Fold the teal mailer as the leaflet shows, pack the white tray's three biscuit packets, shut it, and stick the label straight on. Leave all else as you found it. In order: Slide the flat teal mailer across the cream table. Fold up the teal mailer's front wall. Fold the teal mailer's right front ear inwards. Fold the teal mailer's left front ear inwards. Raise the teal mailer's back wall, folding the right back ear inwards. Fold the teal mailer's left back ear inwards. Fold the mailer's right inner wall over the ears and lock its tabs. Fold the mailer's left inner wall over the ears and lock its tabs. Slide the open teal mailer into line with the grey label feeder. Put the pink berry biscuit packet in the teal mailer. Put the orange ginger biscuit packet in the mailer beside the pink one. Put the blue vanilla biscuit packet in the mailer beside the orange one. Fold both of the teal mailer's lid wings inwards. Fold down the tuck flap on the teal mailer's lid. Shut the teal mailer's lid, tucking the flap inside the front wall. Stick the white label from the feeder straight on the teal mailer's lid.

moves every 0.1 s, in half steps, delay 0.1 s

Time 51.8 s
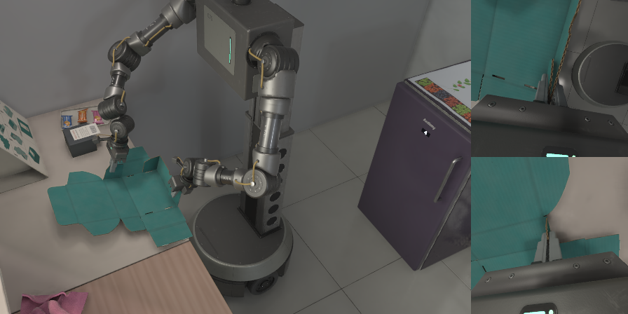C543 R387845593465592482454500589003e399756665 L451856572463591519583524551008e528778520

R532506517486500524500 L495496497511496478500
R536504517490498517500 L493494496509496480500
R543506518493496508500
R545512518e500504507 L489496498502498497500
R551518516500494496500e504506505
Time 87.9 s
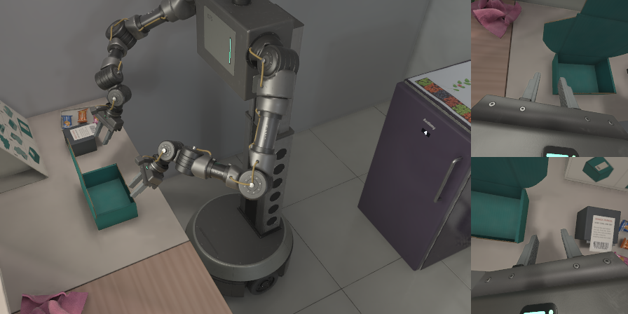C543 R372821618456588481424475561045e390744694 L421808534430568481473499596036e531771510

R471462573522468506504
R469476584520468498500
R468488597516466489500
R467496606513466482500
R470500610512466479500
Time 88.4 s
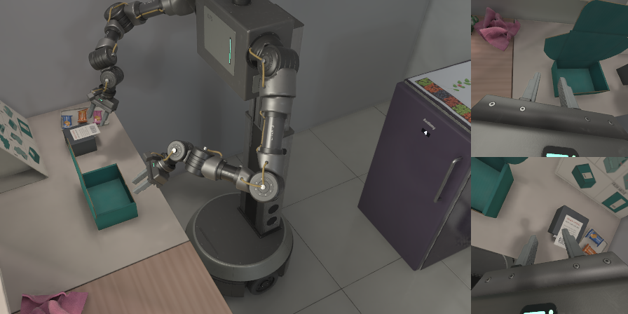C543 R366815636461591484412468535049e389735708 L423803532425564483477500597036e534770507

R471502611512468479500
R471502611512468479503e514458559
R470502610512466479500e510460546
R469502612513466478500e507466532
R470502613513466478500e504472521
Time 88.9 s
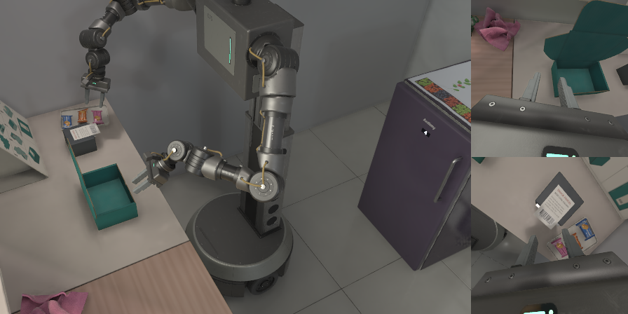C543 R357815666484598486401484502049e393723727 L423803532425564483477500597036e534770508

R472502614512468479500 L500500500
R469500614512466479500
R474500603513470482500
R484498563509480489500
R495500525
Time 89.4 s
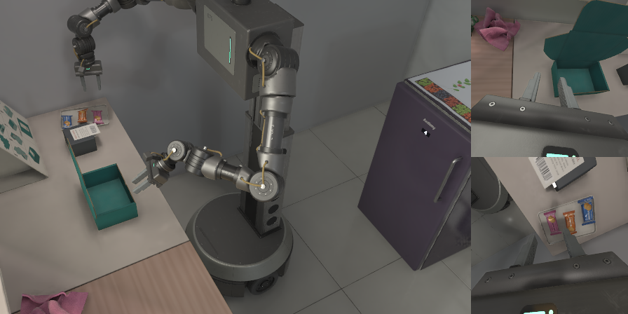C543 R351815691503600494403501477052e393719728 L423803532425564482477500597036e534770508

hold
hold
hold
hold
hold
